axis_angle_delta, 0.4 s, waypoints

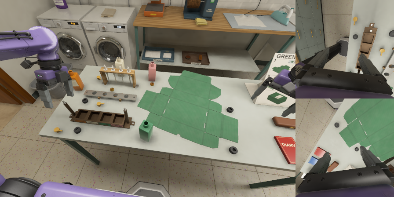R 466 -400 267, 0 0 -100, 64 77 0, 94. L 399 403 245, -42 -1 -91, 90 -10 -42, 94. Base. Camera 126 10 650, 62 8 -78, 13 -99 0

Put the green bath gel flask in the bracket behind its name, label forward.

right position: 0.0 0.0 0.0
left position: 6.6 -0.1 2.1; rotation: -0.13 -0.71 -0.69 34.6
base: 0.0 0.0 0.0
